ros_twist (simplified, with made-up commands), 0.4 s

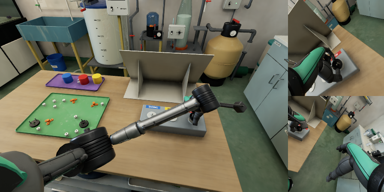R 381 -321 257, -1 0 -100, 100 0 -1, 96, tips 15 -12 123, 21 106 124, 4 106 125, -13 107 122, -28 104 102. L 523 -58 77, 0 1 -100, -100 -5 0, 22, tips 17 -21 107, 17 -71 108, 6 -45 63, -10 -43 56, -22 -42 51. Base. Head 17 39. Camera 103 25 532, 71 23 -66, 30 -96 -1

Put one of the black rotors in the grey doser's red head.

right_twist: {linear: {x: 0.000, y: 0.000, z: 0.000}, angular: {x: 0.00, y: 0.00, z: 0.00}}
right_gripper: {position: 0.096}
right_thumb: {thumb_x: 0.000, thumb_y: 0.000, thumb_z: 0.000}
right_index: {index_x: 0.000, index_y: 0.000, index_z: 0.000}
right_middle: {middle_x: 0.000, middle_y: 0.000, middle_z: 0.000}
right_ring: {ring_x: 0.000, ring_y: 0.000, ring_z: 0.000}
right_little: {little_x: 0.000, little_y: 0.000, little_z: 0.000}
left_twist: {linear: {x: 0.004, y: -0.002, z: -0.043}, angular: {x: 0.00, y: 0.00, z: 0.02}}
left_gripper: {position: 0.007}
left_thumb: {thumb_x: 0.000, thumb_y: 0.000, thumb_z: 0.000}
left_index: {index_x: 0.000, index_y: 0.000, index_z: 0.000}
left_middle: {middle_x: 0.000, middle_y: 0.000, middle_z: 0.000}
left_ring: {ring_x: 0.000, ring_y: 0.000, ring_z: 0.000}
left_little: {little_x: 0.000, little_y: 0.000, little_z: 0.000}
cmd_vel: {linear: {x: 0.000, y: 0.000}, angular: {z: 0.000}}
head: {pan: 0.00, tilt: 0.00}
